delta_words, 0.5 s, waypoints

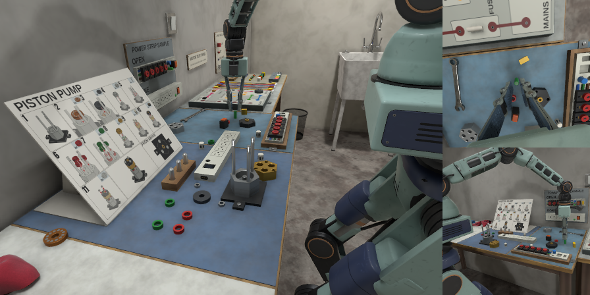R 45 313 1028, 0 100 0, 99 0 -14, 21. Base. Camera 368, -1 44 90, 100 3 0

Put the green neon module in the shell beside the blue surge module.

R down 9 tipaway 0 B500500500
